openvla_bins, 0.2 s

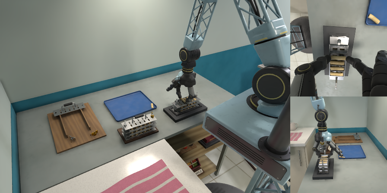R 231 9 1187, 0 83 55, -51 -48 72, 45, tips 0 -36 176, 30 118 163, 0 33 178, -30 121 160. Base. Camera 1590, 1 -83 -56

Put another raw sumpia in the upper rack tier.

128 128 126 128 127 127 70 128 128 128 128 128 128 128 128 128 128 128 128 128 128 128
